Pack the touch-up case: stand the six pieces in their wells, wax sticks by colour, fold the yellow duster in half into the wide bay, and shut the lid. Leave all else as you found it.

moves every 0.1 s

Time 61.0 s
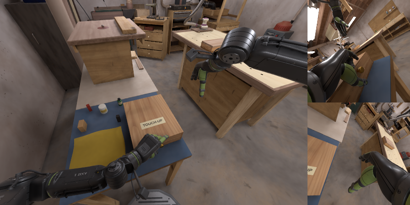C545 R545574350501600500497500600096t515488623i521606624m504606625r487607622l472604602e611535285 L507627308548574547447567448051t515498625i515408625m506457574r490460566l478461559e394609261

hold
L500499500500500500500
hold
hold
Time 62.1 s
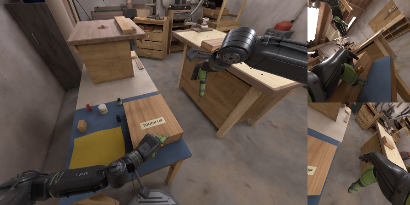C545 R545574349501600500497500600096t515488623i521606624m504606625r487607622l472604602e611535285 L507627308548574547447567448051t515498624i515408625m506457574r490460566l478461559e395610261

L510498512500500501500
L513499513
L511498510
L506495506500500499500
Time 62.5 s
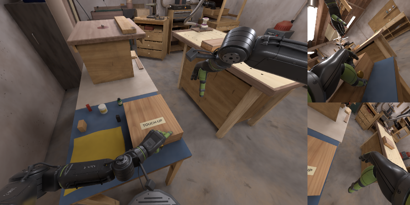C545 R545574349501600500497500600096t515488623i521606624m504606625r487607622l472604602e611535285 L512627313547575547446566448051t515498624i515408625m506457574r490460566l478461559e400610267

L501489502499500498500
L498483501498499496500
L497479501497499495500
L496474503496499493500t500496501
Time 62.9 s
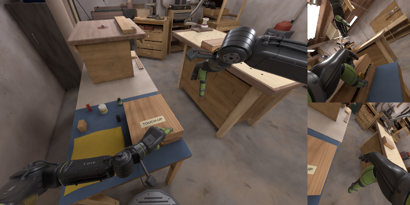C545 R545573349501600500497500600096t515488623i521606624m504606625r487607622l472604602e611535285 L512621314551574545450567446054t515501624i515408625m506457574r490460566l478461559e399609269

L496467504495499491500e494489509
L494461507494498490500t500495501e493486512
L492457510492497489500e493484512
L490453514491496487500t501495500e493483512
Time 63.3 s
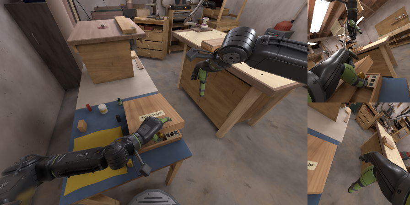C545 R545574349501600500497500600096t515488623i521606624m504606625r487607622l472604602e611535285 L510606317560570540462568438052t514500625i515408625m506457574r490460566l478461559e397603273

L488452518491495487500e494482513
L486453521491494487500e494481514
L486454524491494487500
L485456527491493488500
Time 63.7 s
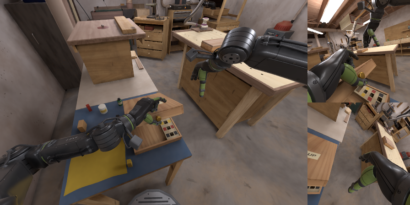C545 R545574349501600500497500600096t515488623i521606624m504606625r487607622l472604602e611535285 L505586326570562536480565426050t515498624i515408625m506457574r490460566l478461559e394595278

L484459530490492488500
L482463532490492489500t500499500
L482464534491492489500e498479513
L481467537491491490500
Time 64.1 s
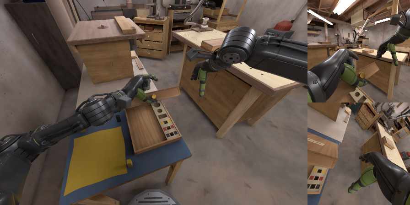C545 R545574349501600500497500600096t515488623i521606624m504606625r487607622l472604602e611535285 L498569340576554535500555416051t515498624i515408625m506457574r490460566l478461559e393587284

L480470539490490491500
L480473540489490491500
L479477541490490492500t500499501
L479480543490490493500t500500501e507483513
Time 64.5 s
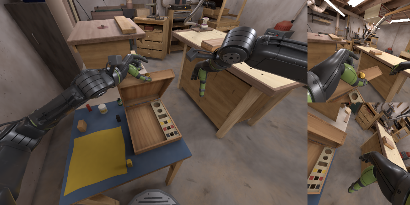C545 R545573349501600500497500600096t515488623i521606624m504606625r487607622l472604602e611535285 L489557358578550538518540410051t515498624i515408625m506457574r490460566l478461559e395580289

L479484544489490493500e509483514
L480487542490490494500e511485514
L481491539490490495500
L483494536491491496500t500500499
